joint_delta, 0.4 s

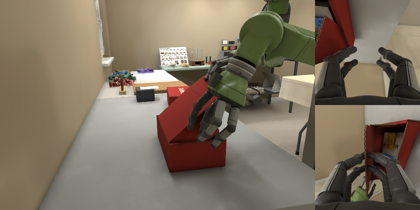R joints -57 -53 50 112 103 85 32, 409 -36 219, 89 0 -45, -45 -1 -89, 0, tips 18 -7 146, 18 6 143, -18 5 146, -18 -8 144. L joints -3 -45 79 74 26 -92 -57, 511 178 139, 50 -1 -87, -3 100 -2, 50, tips 18 33 146, 18 -33 147, -18 -33 147, -18 33 147. Torso joints 753. Base. Camera 674 624 346, -13 -95 -28, -99 14 -4

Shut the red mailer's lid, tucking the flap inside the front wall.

R481511449491442445596500t500521487i500476486m500470479r500525486 L505913437104586327561501t500500500i500499500m500500500r500501500 B500500500
